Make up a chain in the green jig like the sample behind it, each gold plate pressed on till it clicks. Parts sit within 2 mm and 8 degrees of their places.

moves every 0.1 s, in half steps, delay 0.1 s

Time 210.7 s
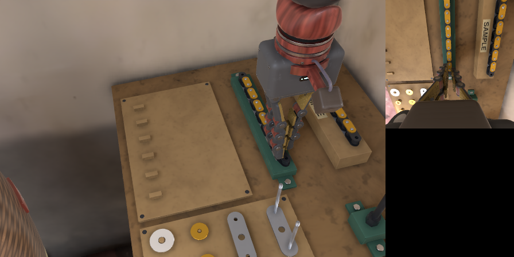C550 R527613339500600500597500524013e468459319

R500498492
R498498498
hold
hold
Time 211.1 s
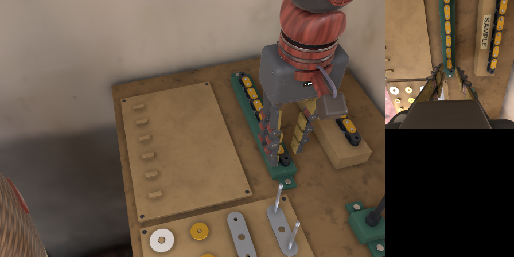C550 R528613339500600500597500524032e469460319

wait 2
R498506500
R498516500
R498518500
R498512502
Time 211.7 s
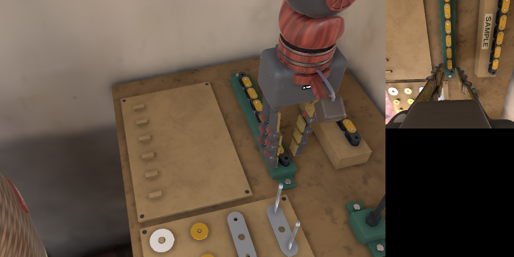C550 R528617339500600500597500524032e470462319

R498504502
hold
R498496500
R498496500500500498480
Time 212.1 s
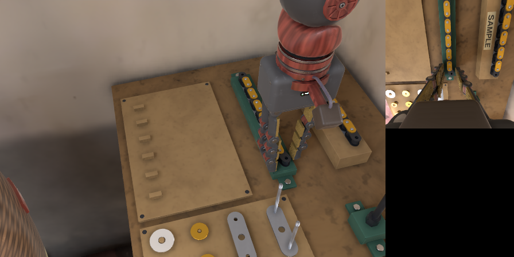C550 R527617339500600500597500524032e470462319

hold
hold
R498498500
hold
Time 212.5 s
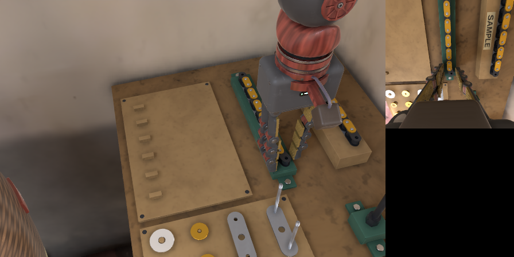C550 R528617339501600500597499524032e470462319

hold
hold
hold
R496496499500500500509
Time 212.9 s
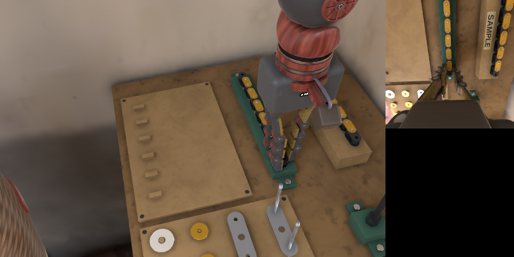C550 R528618339501600500597499524015e470462319

hold
R498496500
hold
hold
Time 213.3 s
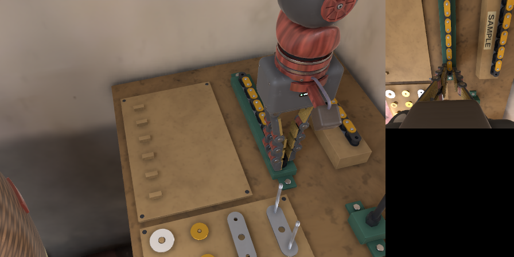C550 R528618339500600500597499524017e470462319

hold
hold
hold
R498476500
R495452503500500500540
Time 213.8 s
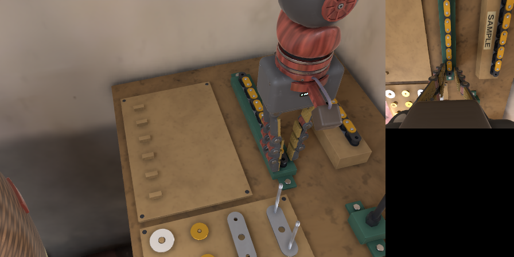C550 R527617339500600500597500524024e470461319

R490428516500500500540
R481418533500500500540
R475414548500500500540
R470424555500500502540
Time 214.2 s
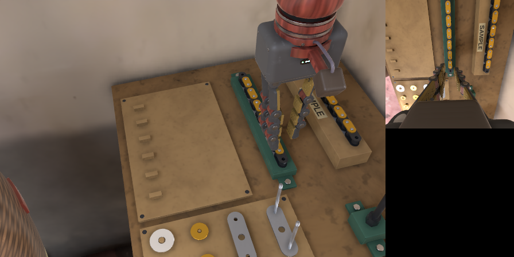C550 R524600345501600501597499524029e460451320

R474454552500500502540
R479484540500500502540
R487500522500500502540
R494498507502500500540
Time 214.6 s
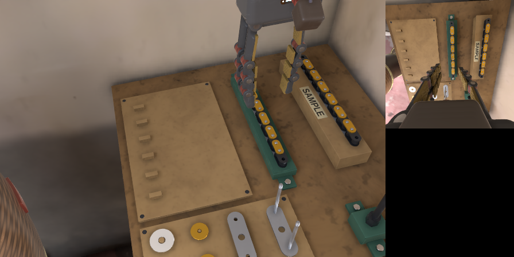C550 R520594354500600500597500524058e456448324

R496496499502500500540
R497496497500500500540
R498498498500500500540
R500498500500500500540
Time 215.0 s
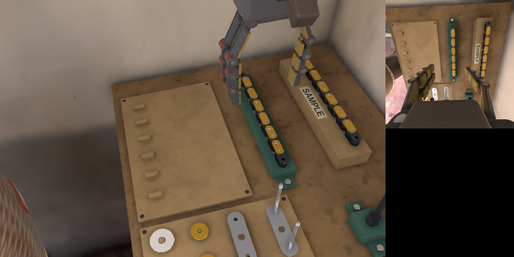C550 R520594354500600500597500524094e456447323

R498498500500500500534
hold
hold
hold
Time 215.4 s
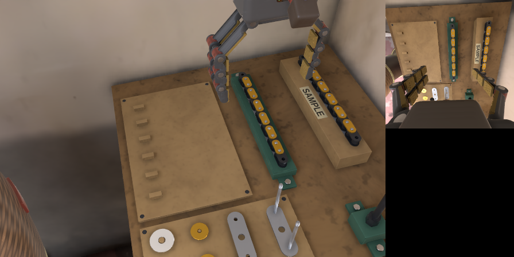C550 R520594354500600500597500524128e456448324

hold
hold
hold
hold
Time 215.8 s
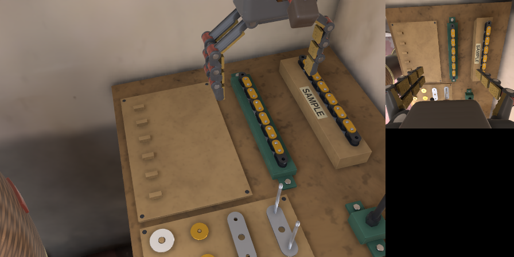C550 R520594354500600500597500524132e456448324

hold
hold
hold
hold
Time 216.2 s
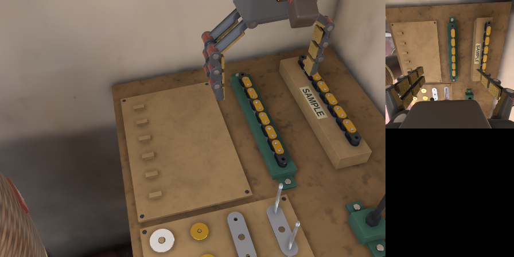C550 R520594354500600500597500524132e456448324

done
